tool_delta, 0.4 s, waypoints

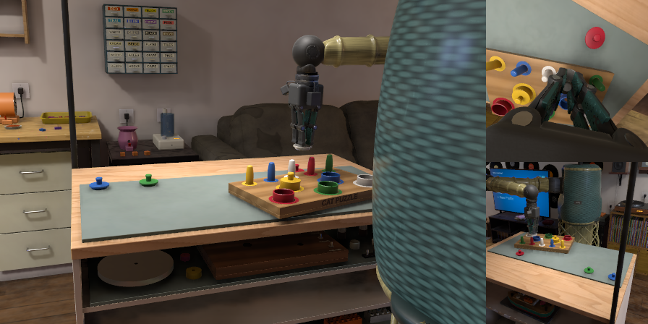R 171 239 1271, -1 100 1, 89 0 45, 13. Camera 380, 1 24 97, 100 -2 0

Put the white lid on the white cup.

R370590512500499502487
